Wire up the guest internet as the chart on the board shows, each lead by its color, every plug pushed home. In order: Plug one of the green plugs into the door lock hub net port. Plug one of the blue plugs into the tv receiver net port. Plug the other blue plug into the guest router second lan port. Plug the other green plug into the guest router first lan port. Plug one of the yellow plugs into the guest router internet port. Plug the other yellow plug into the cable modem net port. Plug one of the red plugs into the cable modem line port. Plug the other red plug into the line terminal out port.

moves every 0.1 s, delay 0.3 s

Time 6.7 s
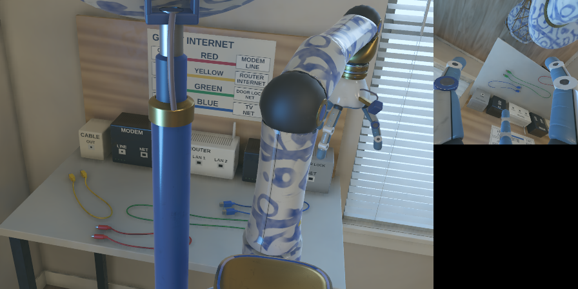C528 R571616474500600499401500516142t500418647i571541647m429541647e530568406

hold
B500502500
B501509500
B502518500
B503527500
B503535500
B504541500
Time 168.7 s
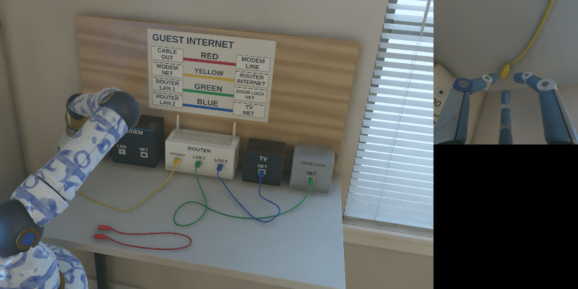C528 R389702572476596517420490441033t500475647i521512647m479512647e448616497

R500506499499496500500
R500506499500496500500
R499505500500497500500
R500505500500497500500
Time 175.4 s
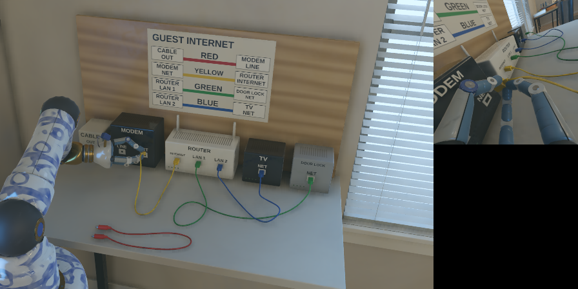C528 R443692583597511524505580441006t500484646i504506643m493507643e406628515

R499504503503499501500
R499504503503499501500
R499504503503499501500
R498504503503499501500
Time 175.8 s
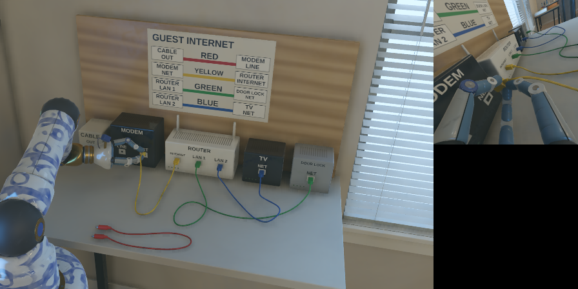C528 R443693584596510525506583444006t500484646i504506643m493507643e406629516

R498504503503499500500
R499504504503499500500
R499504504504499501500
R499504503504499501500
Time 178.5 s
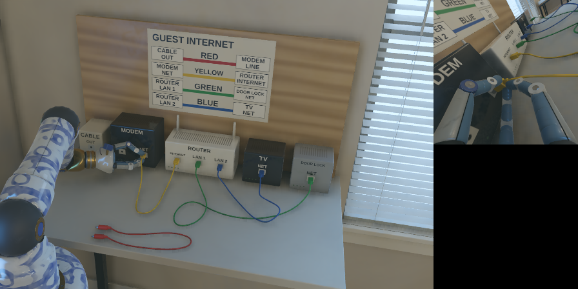C528 R443699589595509531505591458006t500484646i505506643m494507643e405635517

Rt500522487i479485482m519485484
Rt500525485i476484479m522483481
Rt500526484i475483477m523482479
hold
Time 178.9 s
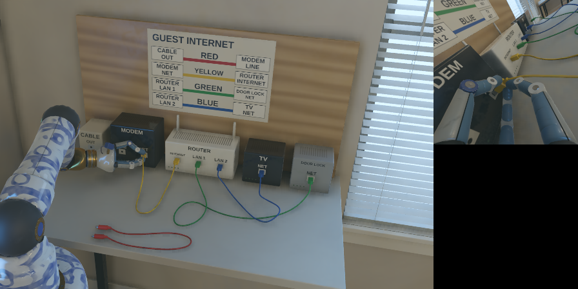C528 R443698590595509531505590458006t500485646i505506644m494508643e405635517

Rt500523486i477484480m521484482
R501500501502500500500t500519490i482487486m516486488
R500500501504500500500t500516492i486489489m512488491
R499501502506500501500t500514493i488490491m510490493
R499502502507501503500t500512494i489491493m508491494
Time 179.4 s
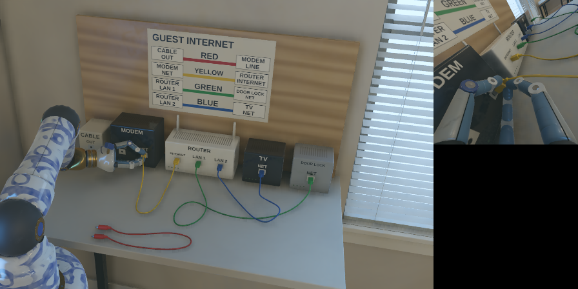C528 R443698590595509531505591458006t500485646i505506644m495508643e405635517

R498503502509501504500t500511495i491492494m506492496
R497503503510500504500i491493494m505492496
R495504503511500504500t500510495i492493494
R495505504511500505500i492493495m504493497
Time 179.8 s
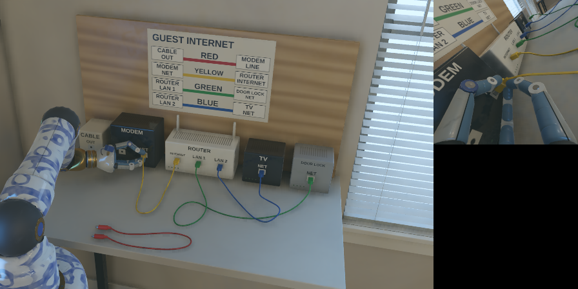C528 R443699590595509531501595468007t500484646i506506644m495508643e405636517

R495506504510500506500i492494495
R495505504509500505500m503493497
R497503504506500503500t500510496
R498502504
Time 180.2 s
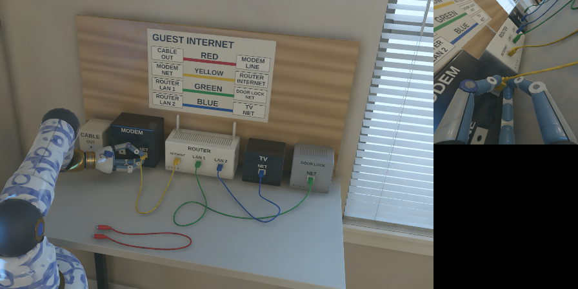C528 R441701590594511531495598483007t500484646i508505644m495508644e405637518

R499501503500499501500
R499500502i492494496
hold
Rt500512494i489492493m507492494
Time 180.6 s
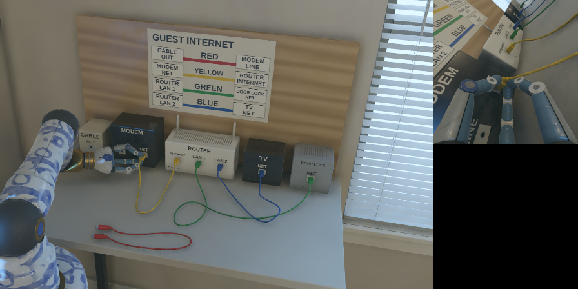C528 R441702591594511532492599488008t500483647i507506644m494508644e404638518

R500500503t500521489i480486485m517486487
R500500506t500527483i472482475m524482478
R499501507t500527483
R499501508t500527483
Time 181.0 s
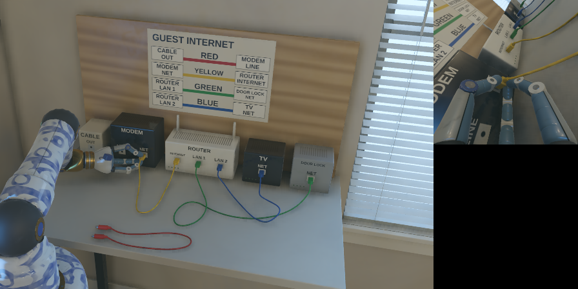C528 R441701591594512532492599488007t500484647i507506645m495507644e404637518

R499501509
R499502509
R499501508
hold
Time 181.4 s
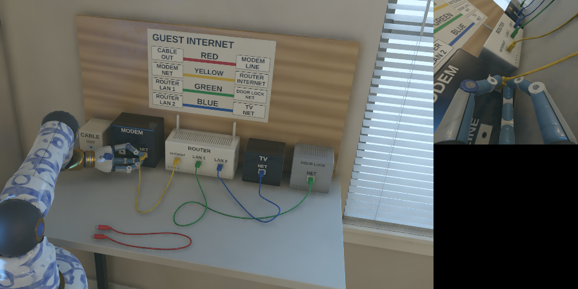C528 R441702593594512531492599488006t500485646i507506645m496507643e404639518

R500500508
hold
hold
R502501508
R503501508
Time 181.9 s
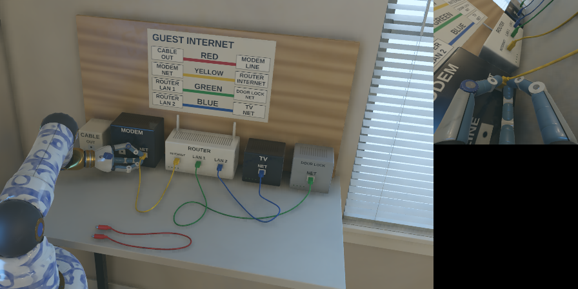C528 R440702593594512531491599488006t500485646i508506645m497508643e403640518

hold
R502501508
R501501505
R500501501e505497500
R500501499
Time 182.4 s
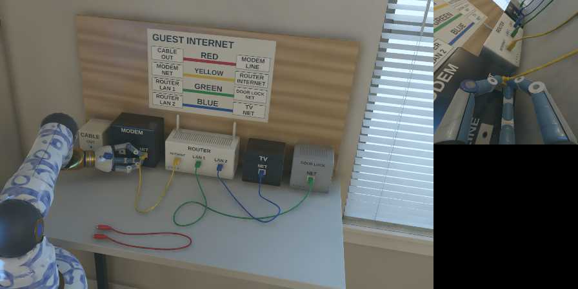C528 R441702593594512531492599489006t500485646i508506645m497508643e403640518

R500501498
R499501498
hold
hold
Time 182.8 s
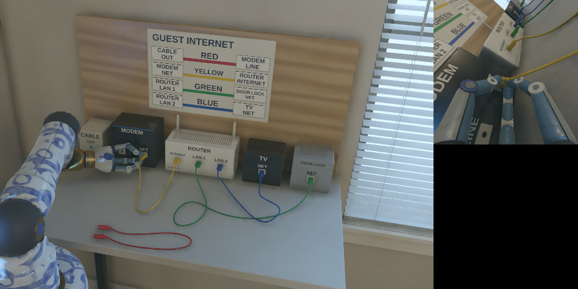C528 R441702593594512532492599488006t500485646i507505645m496507643e405639518

Rt500524486i476484479m520485482
R498500498t500512493i490492491m507492493
R497500498t500497499i508503500m490502501
R497500498t500491500i515507502m484505503
R494499496t500491501i518508504m484505504
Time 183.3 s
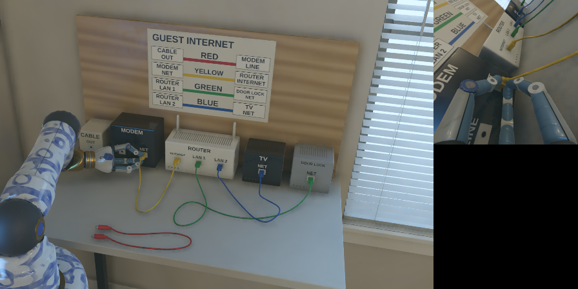C528 R441702593594512532492599488006t500484646i506505644m495507643e405639518

R492499494i517507504m490504503
R490499493t500498500i513505502
R489498493t500501500
R489498494i504501500
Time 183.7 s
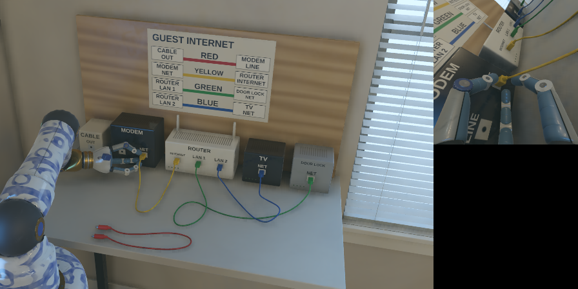C528 R438702591594512533492599488033t500475647i521513647m480512646e404638518

R491499495i496498500
Ri494497499
hold
R500500500
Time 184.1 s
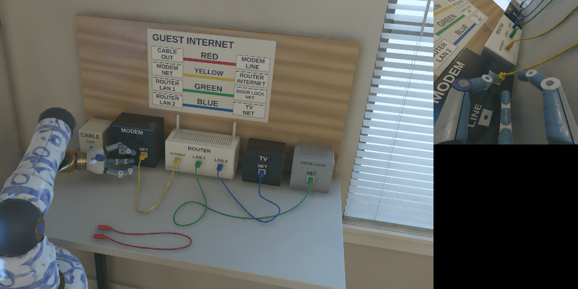C528 R434701589594512533492599488038t500476647i527515647m479512647e402636517

Ri498499500
R500499499t500503500i498499500m503498500
R499495496500498502500t500504500i496498500m504498500
R498489493500495506500t500501499i498500499m502499499
R497483488500491511500t500507497i491495496m509495496
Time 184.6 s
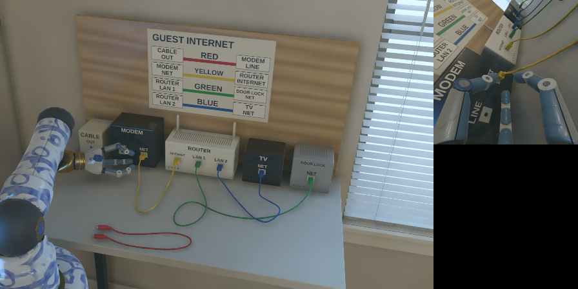C528 R433701589594512532492599488032t500476647i522512647m479512647e402636517

R497479484500488515500t500501500i498499500m501499500e526444479
R497478481498484520500t500503499i497498499m504498498e534437468
R498478481496481523500t500508497i490494496m510494495e537435458
R500481483494480524500t500499501i501501501m498501501
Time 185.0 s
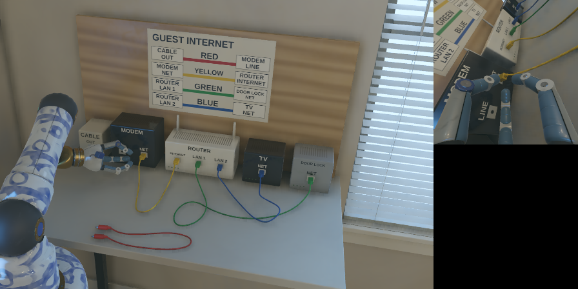C528 R432695584586525544479597486019t500482645i515509644m485508645e408619512

R501486485492479524500t500501500i498499500m501499500
R502490487490479523500t500494503i506504504m493504504
R502492489488479522500i504502502
R502494491487481519500t500497501
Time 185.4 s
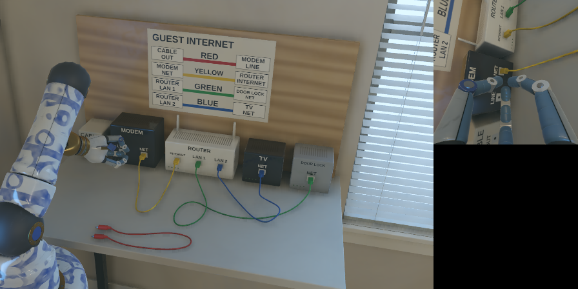C528 R431689578558553562455584470015t500483645i513508645m487507644e423594493

R503495493487483516500
R503495496488485514500e516494481
R504496499490486512500e537508486
R504498499490486511500
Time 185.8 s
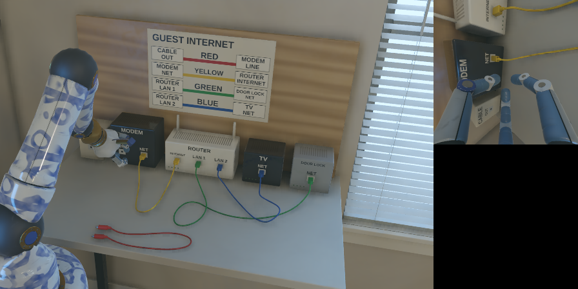C528 R430688573523576561447563443023t500480646i517510647m483509647e429584477

R504499498488486511500
R504499497484484511500
R504500496481481512500
R504501495478479511500
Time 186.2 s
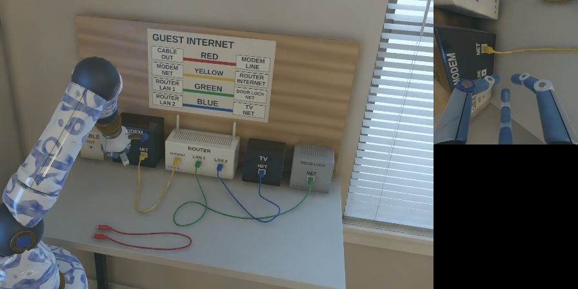C528 R431687571500587550452543424023t500480646i517510647m483510647e448591472

R503503495477478509500
R501504495479480507500
R501504494481484505500
R501502495486488503500
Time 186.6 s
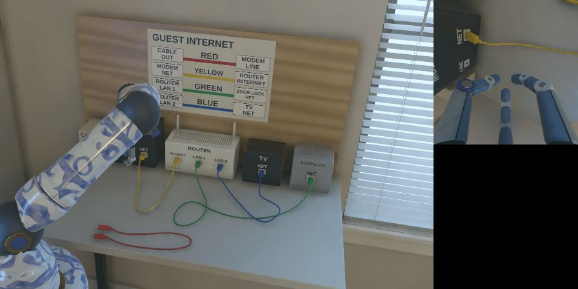C528 R432687568477596518473511404024t500480646i517510647m483510647e462610479

R500502497490492501500
hold
R500501500498499500500
hold
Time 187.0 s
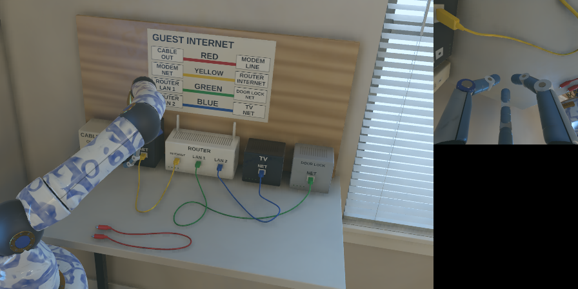C528 R432688565471595493491490401024t500480646i517510647m483510647e459619489

R500500500
hold
Rt500493503i507504503m493504503
Rt500473506i523513505m477514505
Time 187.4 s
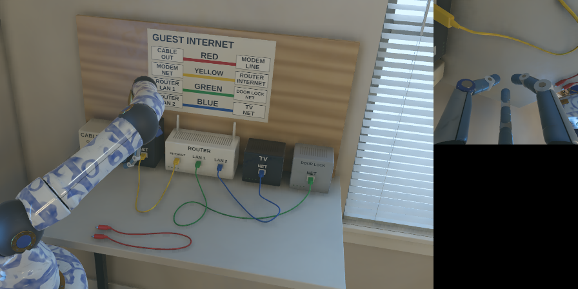C528 R432689565471595491492488401024t500480646i517510647m483510647e459620490

Rt500457504i541524503m459524503
Rt500452498i545526497m455526497
Rt500464494i533519494m467519494
Rt500481495i517510495
Rt500492498
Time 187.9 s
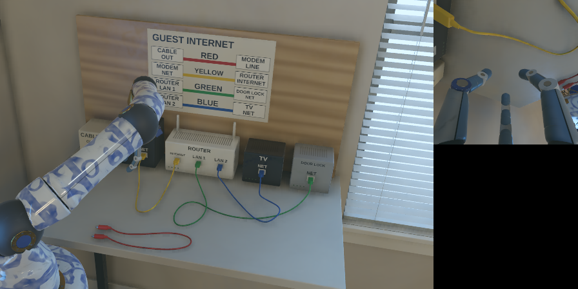C528 R432689565471595491492488401091t500446652i546527652m454527652e459620490

Rt500497499
hold
Rt500505500i498499500m502499500
R500500497t500511500i493496500m507496500
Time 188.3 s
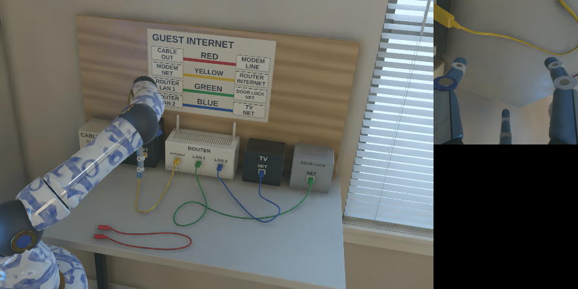C528 R432689565471595491492488401142t500418647i570541647m430541647e459620490

R500500493t500512500i490494500m511494500
R499500487t500510500i491495500m510494500
R499501481t500507500i491495500m510494500
R499502475t500505500i491495500m510494500
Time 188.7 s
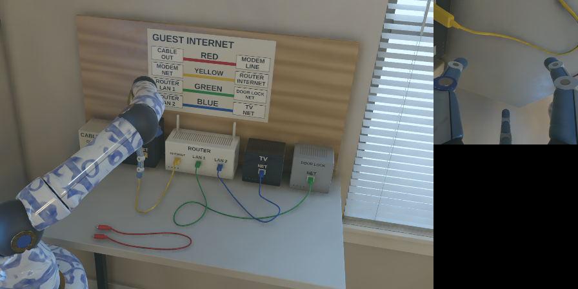C528 R432689564471595491492488401134t500426647i566538647m434538647e460619489

R499503471t500504500i491495500m510494500
R498503469t500505500i491495500m510494500
R498503469t500507500i491495500m510494500
R498503470t500508500i491495500m510494500
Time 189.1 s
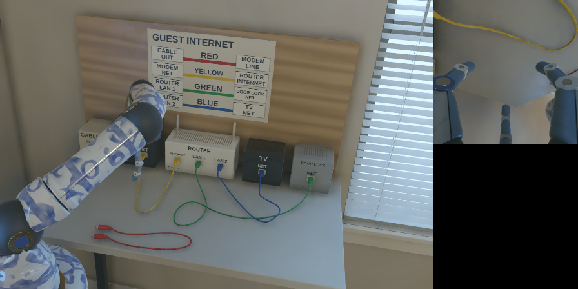C528 R431690555471595491492488401109t500436647i554531647m447530647e464614481

R499504470t500508499i490494499m510494495e510493477
R499504469499499501500t500508499i490494495m510494491
R499505469t500508500i490494491m511494487
R498506470t500509499i489494487m510494490
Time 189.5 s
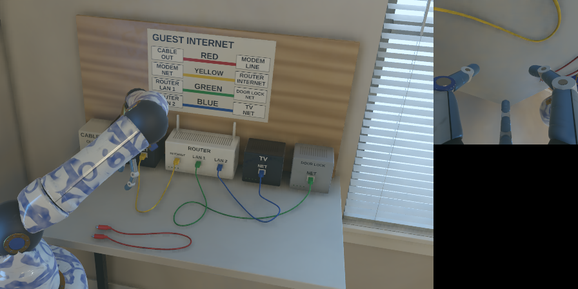C528 R430691542471595492492489401086t500444647i543525647m459523647e467609470

R498506470t500512493i490494490m510494494
R499507471t500512490i490494494m509495498
R499508472t500512489i491495499m505498500
R498510474t500511492i495497499m504498500
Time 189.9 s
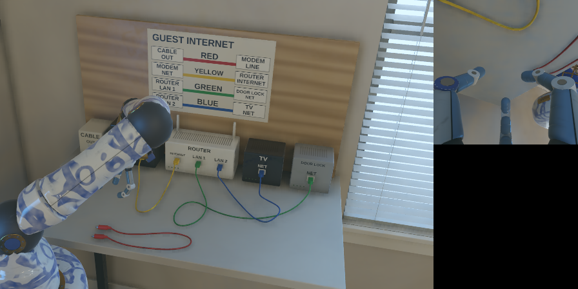C528 R430694529471595491492488401057t500455646i529517636m473515633e470605460

R498511477t500508496i496498500m503498500
R499511481t500506499i497498500m503498500
R500511484t500505500
R500511488t500505500
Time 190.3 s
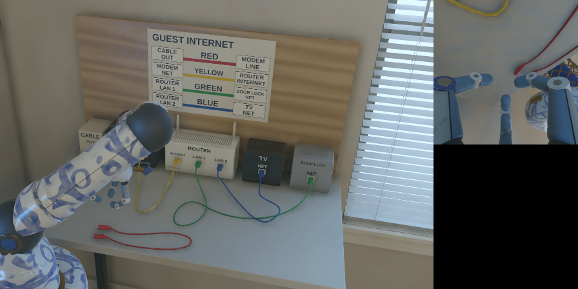C528 R429698518471595491492488401034t500471633i520512633m480512633e471603452

R499510492t500503499i499500499m501499499
R499507496t500504498i495497497m505497497
R500504498t500499500i499500500m501500500
R500502499t500502499i496498498m503498498
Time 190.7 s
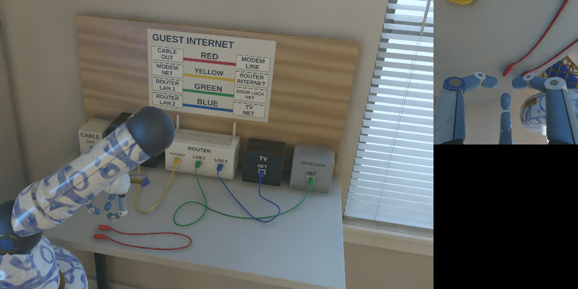C528 R428702511470595491493488401026t500477633i518510633m483510633e472604450

Rt500501501i502501502m498501502
R500500500i502501501
hold
hold
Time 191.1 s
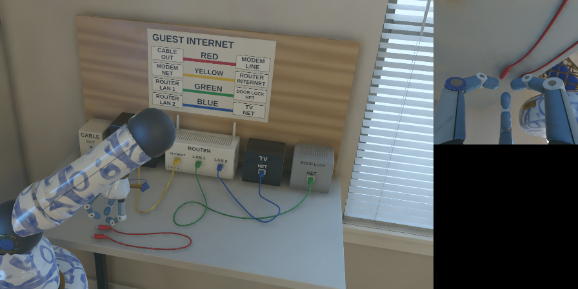C528 R428704511470595490493488401021t500479632i515509631m485508631e472604450

R500502500
R500504500
R500505499500499500500
R500505499
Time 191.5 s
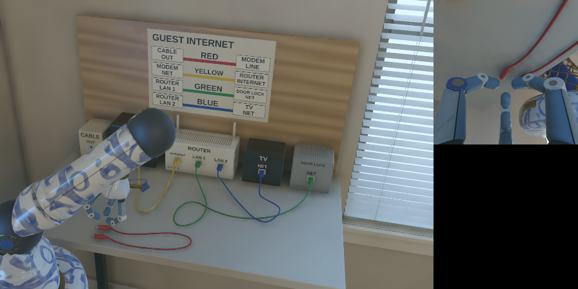C528 R428704511470595490493488401023t500480632i517510632m484509633e472604450

R500505499
R501505499501499500500
R501505499
R500505499
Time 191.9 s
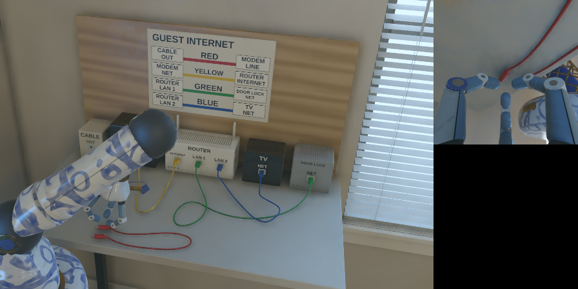C528 R428706510470595490493488401023t500480632i517510632m483509633e473605451

R500505499
R500505499500499499500
R500505500
R500505500500500500500
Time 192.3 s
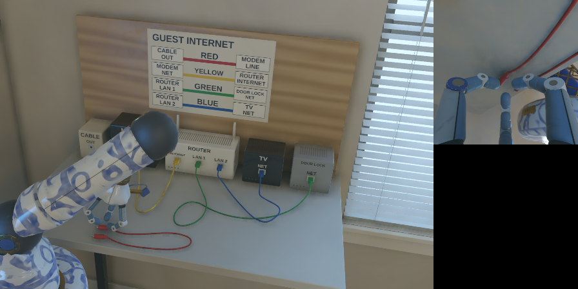C528 R429709510470595491494489401023t500480632i517510632m483509633e473606451

R500504500
R500504500
R499504500
R498504500
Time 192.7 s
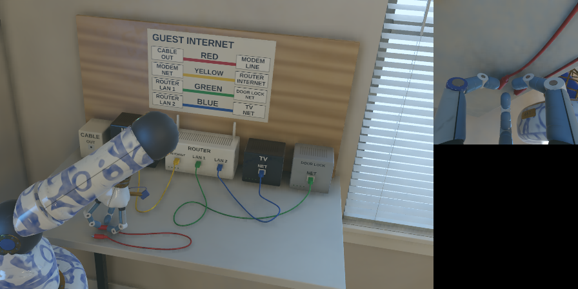C528 R429711510471595490495488401023t500480632i517510632m483509633e474607452

R498503500
R498503500
R497503500
R500499500
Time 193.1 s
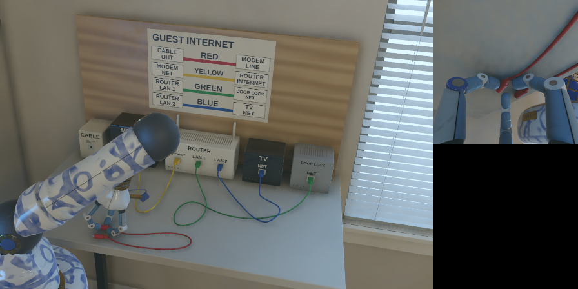C528 R428713510471595490495488401023t500480632i517510632m483509633e474608453

Ri502501502
hold
hold
hold
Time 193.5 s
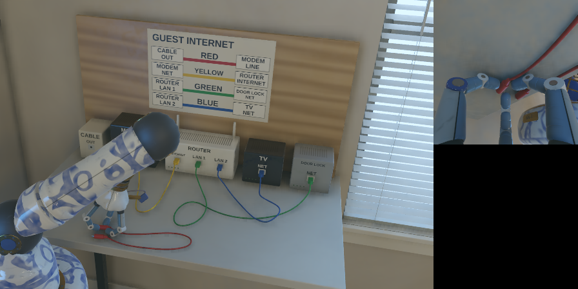C528 R428713510471595490495488401023t500480632i517510632m483509633e474608453

hold
R500502500
R500503500t500503500i498499501m503499500
R500503500t500505500i497498501m505497500
Rt500505500
Rt500504500i498498501m505497499
Rt500499500i502500501m501499499
